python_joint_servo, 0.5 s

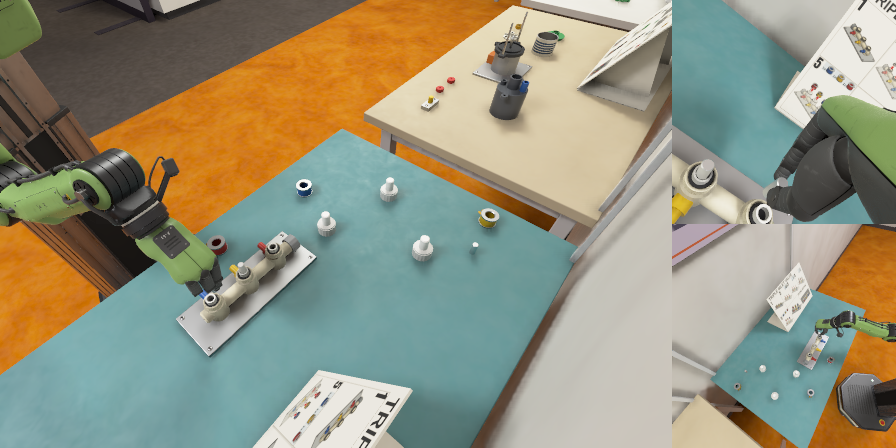R joints 23 14 92 -81 22, 596 -285 118, 0 0 -100, 92 -40 0, 1, tips 15 34 124, 16 56 126, 7 44 63, -10 42 56. Torso joints 814. Base. Camera 900 -521 641, -19 60 -77, 97 25 -4
arm.servo_j([0.404, 0.246, 1.607, -1.416, 0.386])
arm.gripper.move(0.001)
arm.move_thumb(0.015, 0.034, 0.124)
arm.move_index(0.016, 0.056, 0.126)
arm.move_middle(0.007, 0.044, 0.063)
arm.move_ring(-0.010, 0.042, 0.056)
torso.move(0.814)
base.move(0.000, 0.000, 0.000)

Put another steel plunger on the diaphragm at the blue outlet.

arm.servo_j([0.352, 0.260, 1.629, -1.388, 0.404])
arm.gripper.move(0.000)
arm.move_thumb(0.017, 0.046, 0.120)
arm.move_index(0.018, 0.044, 0.122)
